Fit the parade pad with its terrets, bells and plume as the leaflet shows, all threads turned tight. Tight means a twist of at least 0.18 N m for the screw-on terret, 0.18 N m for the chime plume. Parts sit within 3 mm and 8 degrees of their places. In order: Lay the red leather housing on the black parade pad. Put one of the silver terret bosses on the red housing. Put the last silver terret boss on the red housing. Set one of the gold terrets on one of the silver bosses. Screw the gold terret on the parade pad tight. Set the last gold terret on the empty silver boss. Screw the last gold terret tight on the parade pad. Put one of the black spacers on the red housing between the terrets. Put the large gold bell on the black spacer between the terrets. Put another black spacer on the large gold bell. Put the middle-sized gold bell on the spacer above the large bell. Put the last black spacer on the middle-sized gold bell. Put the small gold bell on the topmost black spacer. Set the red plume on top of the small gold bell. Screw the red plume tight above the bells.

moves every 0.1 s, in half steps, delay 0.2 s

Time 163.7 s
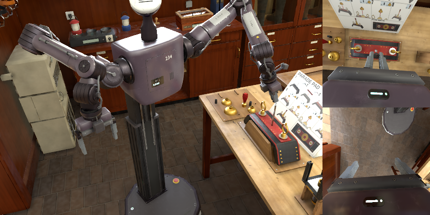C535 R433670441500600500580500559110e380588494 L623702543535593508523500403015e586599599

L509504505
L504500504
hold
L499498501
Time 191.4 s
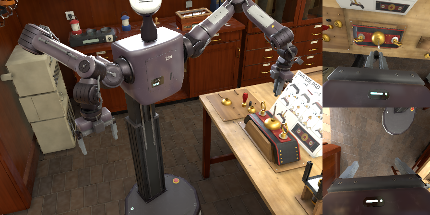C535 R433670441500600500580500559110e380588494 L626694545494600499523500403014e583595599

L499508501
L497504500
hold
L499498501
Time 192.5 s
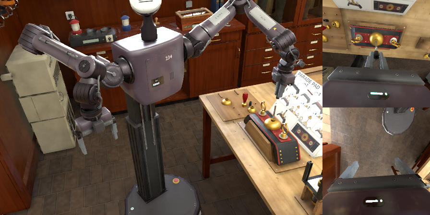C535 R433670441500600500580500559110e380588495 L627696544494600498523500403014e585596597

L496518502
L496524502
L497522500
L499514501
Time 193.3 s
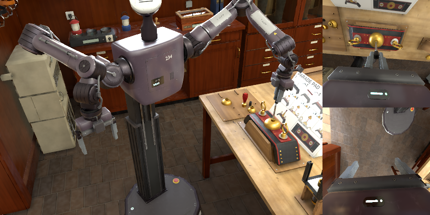C535 R433670441500600500580500559110e380588495 L626703543494600498523500403014e587599597

L497502500
hold
hold
hold
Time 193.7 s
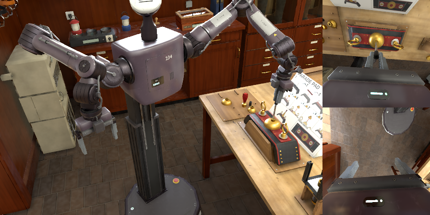C535 R433670441500600500580500559110e380588495 L626705543494600498523500403014e587599597

L499500501
L500502503
L500506503
L501508501
L501508501
L503506503
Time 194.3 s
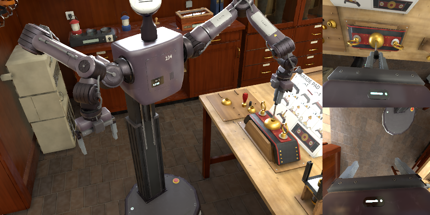C535 R433670441500600500580500559110e380588495 L626705544493600498523500403014e587600596

L503506503
hold
hold
hold
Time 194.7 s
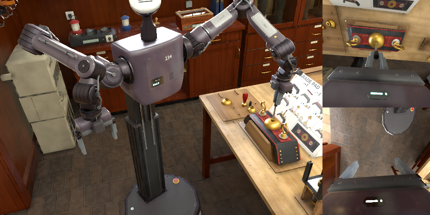C535 R432670441500600500580500559110e380588494 L626707543493600498523500403014e588600596

L502502504501500496500
L500504503501500493500
L499506501502500491500
L499508501502500491500
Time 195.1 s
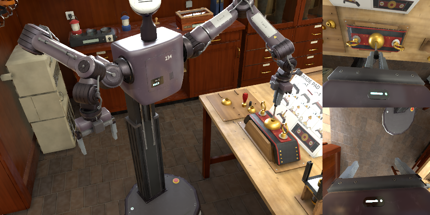C535 R433670441500600500580500559110e380588494 L626708543495600499523500403014e588600596

L497516503
L499524501500500497500
L499538501
L499548501
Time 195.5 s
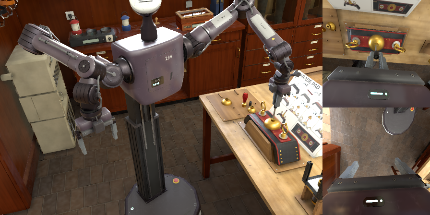C535 R433670441500600500580500559110e380588494 L626711544499600500523500403014e588601596

L499550501
L499546501
L499536501
L499526501
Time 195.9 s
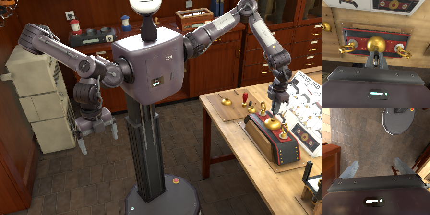C535 R433670441500600500580500559110e380588494 L626721543500600500523500403014e591605594

L499516501
L499508501500500500516
L499504501
L499500501
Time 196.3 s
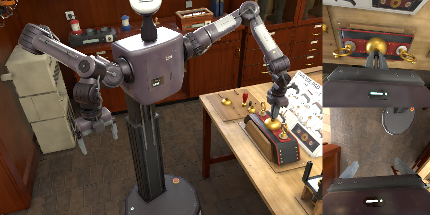C535 R433670441500600500580500559110e380588495 L626727543500600500523500403014e593609592

hold
hold
hold
hold
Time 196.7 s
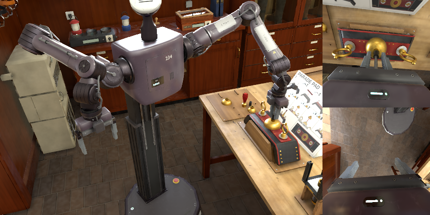C535 R433670441500600500580500559110e380588495 L626727543500600500523500403030e593609592

hold
L496492502
L497484500
L499470501
L499454501
L497434503
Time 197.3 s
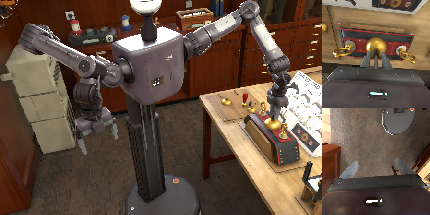C535 R433670441500600500580500559110e380588495 L626726543500600500523500403030e593608592

L496420504500500500507
L493414510
L490418520e467462524
L485436535e466468532
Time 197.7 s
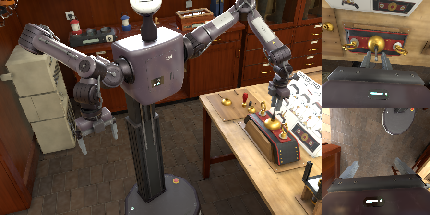C535 R433670441500600500580500559110e380588495 L626712544500600500523500403030e589602597

L478458548
L474486562
L470512575
L466532583
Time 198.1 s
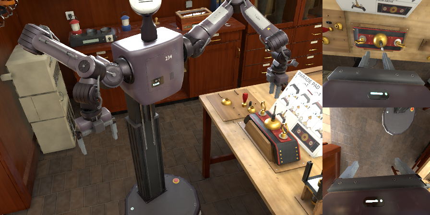C535 R433670441500600500580500559110e380588495 L623698550500600500523500403037e581596605

L464544586e464494540
L464550588e465488530
L464552588
L462552587
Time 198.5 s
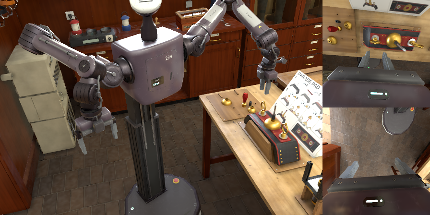C535 R433670441500600500580500559110e380588494 L616704568500600499523500403037e573596617

L462552587
L464550588
L462552587
L462552587
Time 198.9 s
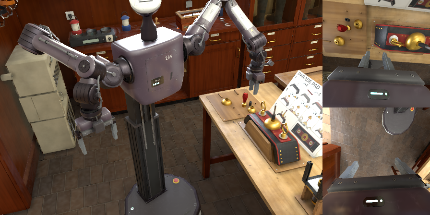C535 R433670441500600500580500559110e380588494 L608716587500600500523500403037e567594622

L462550587
L464550588
L462552587
L462552587
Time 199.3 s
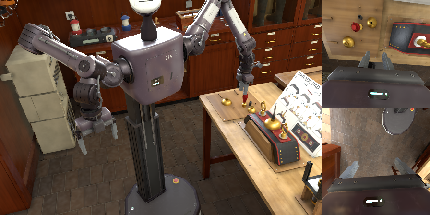C535 R433670441500600500580500559110e380588494 L600728606500600500523500403037e565594624

L464550586
L466548580
L470546572
L475544558
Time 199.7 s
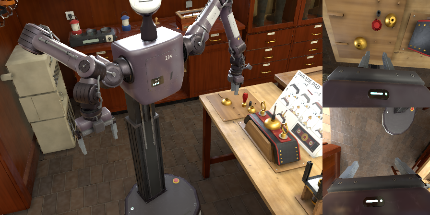C535 R433670441500600500580500559110e380588494 L593740625500600500523500403037e567599625

L480540544
L487532529
L492524517
L495518506
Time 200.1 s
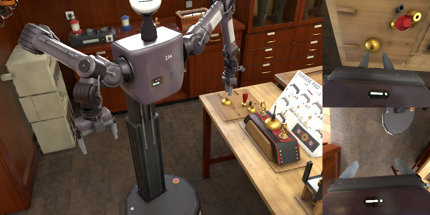C535 R433670441500600500580500559110e380588494 L587750639500600500523500403037e572607627

L496512502
hold
hold
hold
